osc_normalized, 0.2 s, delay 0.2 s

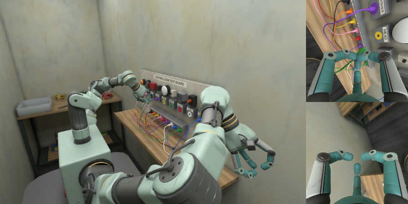R 444 -475 284, 30 -51 -81, -41 70 -59, 22, tips 0 -19 133, 16 9 133, -16 10 132. L 491 318 274, 60 17 -79, 76 20 62, 1, tips 0 7 130, 9 -3 133, -9 -3 133. Base. Camera -13 -690 640, 45 84 -31, 87 -49 -4

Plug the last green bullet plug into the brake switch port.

[-0.001, -0.003, -0.001, 0.000, 0.000, 0.000, 0.69, 0.000, 0.000, 0.000, 0.000, 0.000, 0.000, 0.000, 0.000, 0.000, 0.159, -0.131, -0.071, -0.003, -0.004, -0.120, 1.00, 0.000, 0.000, 0.000, 0.000, 0.000, 0.000, 0.000, 0.000, 0.000, 0.000, 0.000, 0.000]
